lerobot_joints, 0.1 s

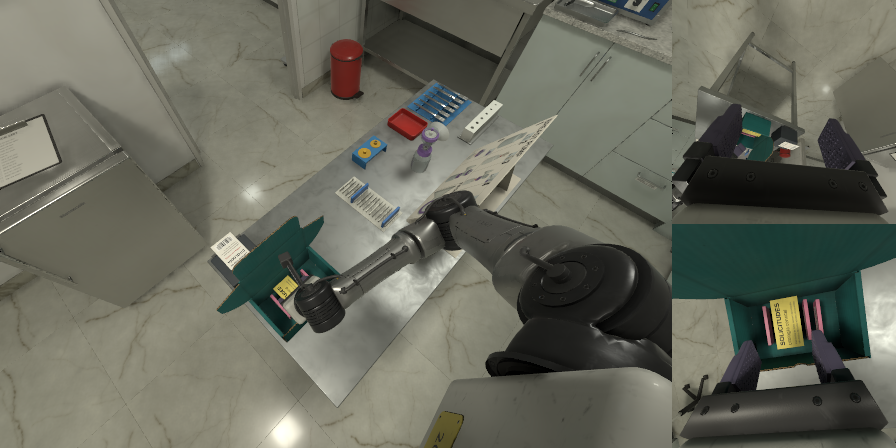R joints 25 39 -70 119 4 -84 81, 393 -158 150, 53 -8 -85, -14 -99 0, 64. L joints 29 62 -45 120 70 -78 -29, 410 296 270, 7 -25 -97, 96 27 0, 94. Torso joints 603. Base. Head -54 62. Camera 198 -52 874, 28 -38 -88, -81 -59 0
{"right_j1.pos": 24.6, "right_j2.pos": 39.0, "right_j3.pos": -70.4, "right_j4.pos": 119.0, "right_j5.pos": 4.0, "right_j6.pos": -84.0, "right_j7.pos": 80.6, "right_grip.pos": 68, "left_j1.pos": 29.1, "left_j2.pos": 62.4, "left_j3.pos": -44.9, "left_j4.pos": 119.8, "left_j5.pos": 70.3, "left_j6.pos": -78.3, "left_j7.pos": -28.7, "left_grip.pos": 100, "t1.pos": 603.2, "forward.pos": 0.0, "left.pos": 0.0, "turn_left.pos": 0.0, "pan.pos": -53.8, "tilt.pos": 61.5}

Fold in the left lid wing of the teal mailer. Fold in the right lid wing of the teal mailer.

{"right_j1.pos": 25.6, "right_j2.pos": 36.8, "right_j3.pos": -71.0, "right_j4.pos": 117.7, "right_j5.pos": 4.3, "right_j6.pos": -83.7, "right_j7.pos": 78.6, "right_grip.pos": 68, "left_j1.pos": 29.1, "left_j2.pos": 62.4, "left_j3.pos": -44.9, "left_j4.pos": 119.9, "left_j5.pos": 70.3, "left_j6.pos": -78.3, "left_j7.pos": -28.6, "left_grip.pos": 100, "t1.pos": 603.2, "forward.pos": 0.0, "left.pos": 0.0, "turn_left.pos": -2.1, "pan.pos": -53.7, "tilt.pos": 61.5}
